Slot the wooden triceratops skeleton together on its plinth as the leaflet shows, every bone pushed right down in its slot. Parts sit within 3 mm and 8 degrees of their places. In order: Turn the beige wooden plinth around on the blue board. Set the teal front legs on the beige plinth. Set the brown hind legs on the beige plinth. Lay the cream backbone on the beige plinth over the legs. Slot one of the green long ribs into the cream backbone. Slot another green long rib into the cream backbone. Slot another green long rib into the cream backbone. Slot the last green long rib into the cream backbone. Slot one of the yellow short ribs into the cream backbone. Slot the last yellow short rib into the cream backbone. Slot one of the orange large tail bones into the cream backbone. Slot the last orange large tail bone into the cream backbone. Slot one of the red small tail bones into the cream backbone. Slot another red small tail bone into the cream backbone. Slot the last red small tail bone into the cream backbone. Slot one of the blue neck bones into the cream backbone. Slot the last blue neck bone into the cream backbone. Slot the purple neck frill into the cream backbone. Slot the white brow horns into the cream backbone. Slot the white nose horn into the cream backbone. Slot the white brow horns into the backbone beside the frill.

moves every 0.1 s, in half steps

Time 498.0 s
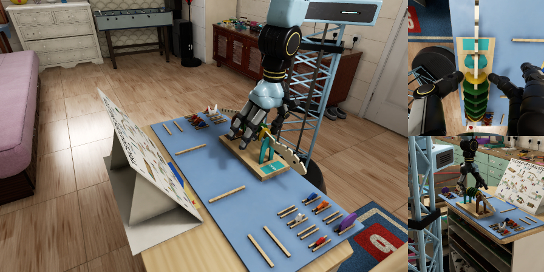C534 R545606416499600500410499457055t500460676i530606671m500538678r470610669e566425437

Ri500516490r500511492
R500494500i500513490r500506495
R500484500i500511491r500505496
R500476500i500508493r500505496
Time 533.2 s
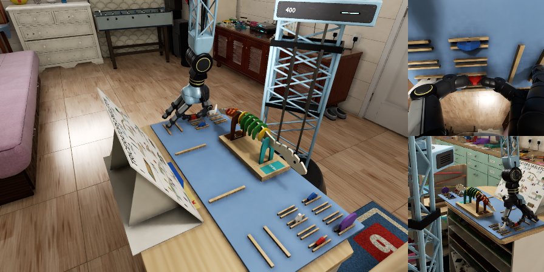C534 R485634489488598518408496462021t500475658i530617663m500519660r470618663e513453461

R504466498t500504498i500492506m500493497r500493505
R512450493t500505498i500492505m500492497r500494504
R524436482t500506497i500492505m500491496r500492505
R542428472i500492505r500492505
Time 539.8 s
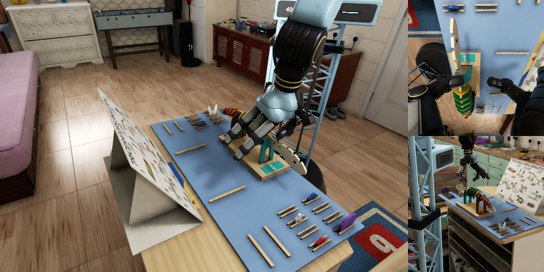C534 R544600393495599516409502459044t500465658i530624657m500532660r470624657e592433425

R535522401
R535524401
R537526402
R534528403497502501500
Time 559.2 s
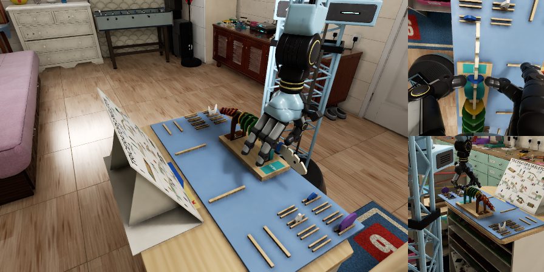C534 R554609400499600495412497453035t500469658i530605672m500528661r470608670e571429433

Ri500513491r500513490
Ri500507495r500512491
R500490500t500498500i500505496m500502499r500509493
R501474498t500496500i500505496m500504499r500505496
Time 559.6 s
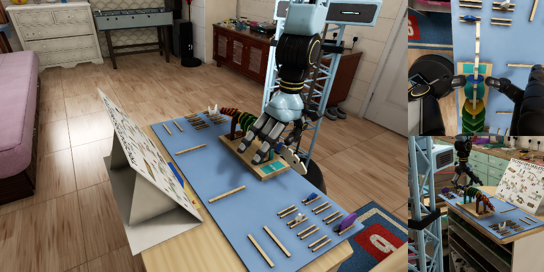C534 R554608400499600495412497453037t500469658i530618663m500529660r470622659e571428433

R508466491502500501500i500506495
R520472477502502504500i500505495r500502498
R534486455504504505500r500501499
R549500436507506507500i500503497
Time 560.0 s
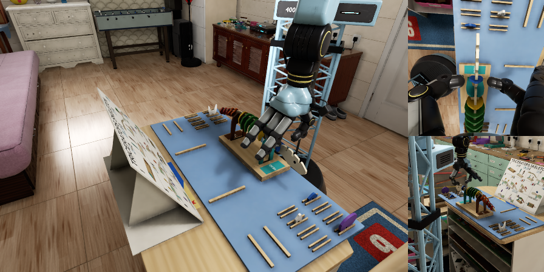C534 R557603396498600496411496454044t500466658i530621660m500532660r470624657e581425432

R556516424507508507500i500503497e616540454
R561528420506506509500i500503497e611554453
R555544426506506509500i500503497
R548556433505506508500i500503497
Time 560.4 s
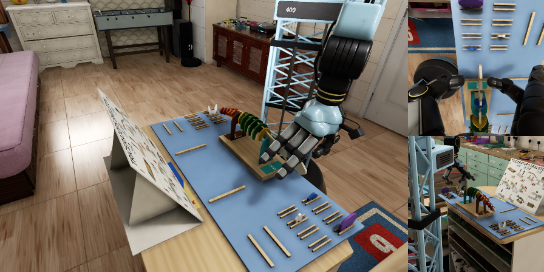C534 R568608380493600501409494458044t500465658i530619662m500532660r470625657e602435423

R537572447503504507500i500503497
R521582464503504507500
R509578479i500503497
R501566491i500503497
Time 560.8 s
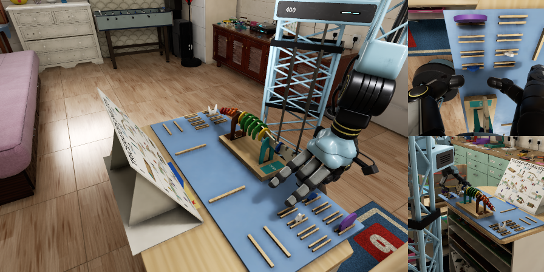C534 R573623372489599505408492461044t500465658i530617663m500532660r470625657e612453415

R496542500
R494520501i500505496
hold
Ri500505496
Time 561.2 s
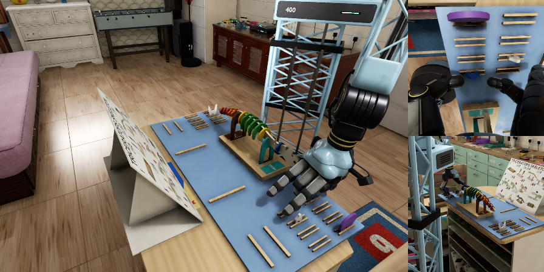C534 R573629372489599504408491461044t500465658i530619662m500532660r470625657e611457413

Ri500505496
R499502502i500504496
R498514503
R498526503i500504496
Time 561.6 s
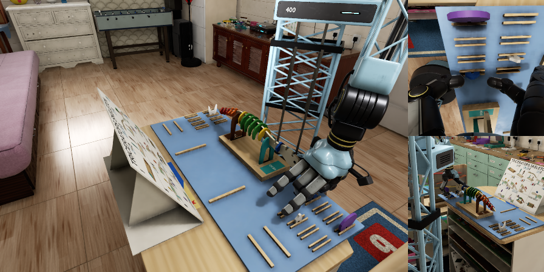C534 R572630372489599504409491461044t500465658i530621660m500532660r470625657e611458413

R498528503
R497520501
R499510502
hold
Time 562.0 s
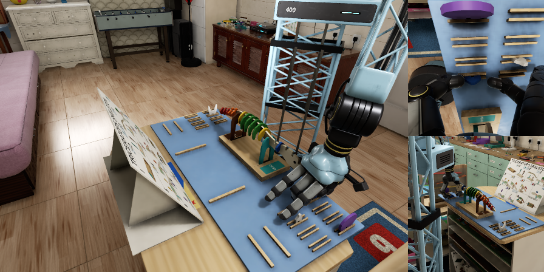C534 R572634372489599504409491461044t500465658i530621660m500532660r470625657e610462412

hold
Rt500503500i500503497m500499500
Rt500507500m500495500
hold
Ri500504496m500495500
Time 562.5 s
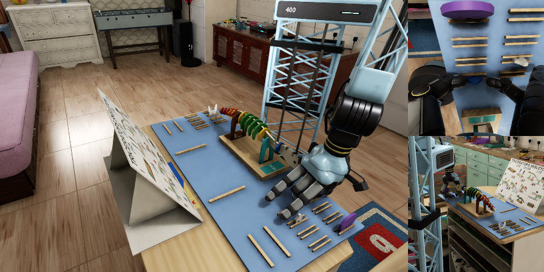C534 R572634372489599504409491461036t500470658i530620661m500529660r470625657e610462412

Rt500503500m500495500
Rt500502500m500495500
Rt500502500m500495500
Rt500503500m500495501
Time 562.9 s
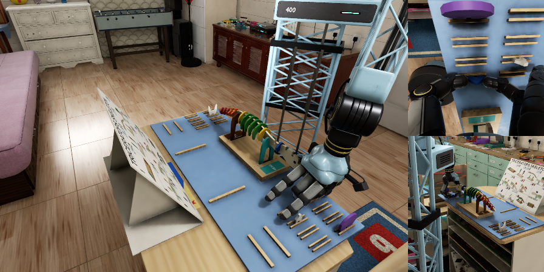C534 R572634372489599504409491461028t500472658i530620661m500524660r470625657e610462412

Rt500499499m500499500
Rt500501499i500504497m500497499r500498502
R500500500t500502498i500501499m500496497r500493506
R500490500i500498501
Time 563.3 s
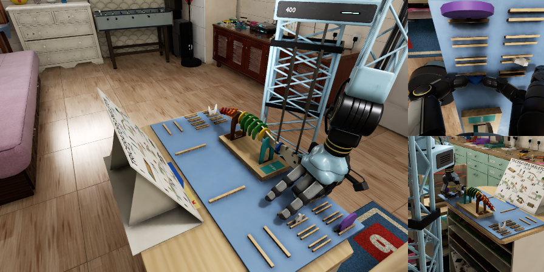C534 R572634372489599504409491461027t500473658i530622660m500523660r470623659e610461412

R500476500t500503499i500496504m500495498r500493506
R499456502t500504499i500492506m500494498r500493505
R498438503i500492506r500493505
R495418504t500505498i500492506m500493497r500494504
